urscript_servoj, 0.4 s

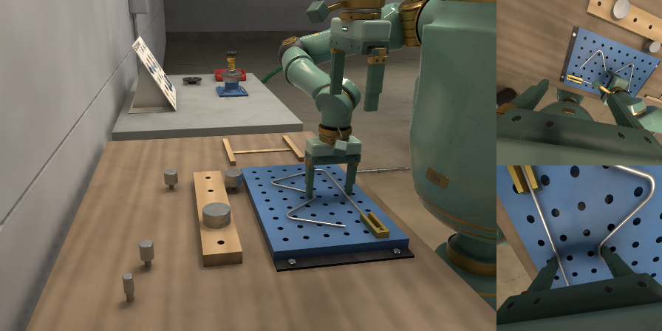R joints 74 42 -100 131 92 -100 38, 302 -147 29, 1 -1 -100, 100 -9 1, 82. L joints 122 13 -97 108 -96 98 -118, 350 -3 281, 0 0 -100, 0 -100 0, 110. Torso joints 375. Base. Camera 701 615 436, -24 -89 -38, -96 26 0
servoj([1.2945, 0.7352, -1.7519, 2.2834, 1.6091, -1.7403, 0.6638]) # right
rq_move(65) # right
servoj([2.1239, 0.2292, -1.6933, 1.8934, -1.6674, 1.7109, -2.0584]) # left
rq_move(0) # left
set_torso([0.375])
set_base([0.000, 0.000, 0.0000])

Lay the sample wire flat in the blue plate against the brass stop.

servoj([1.2957, 0.7357, -1.7515, 2.2834, 1.6108, -1.7400, 0.6629]) # right
rq_move(32) # right
set_base([0.000, 0.000, 0.0001])
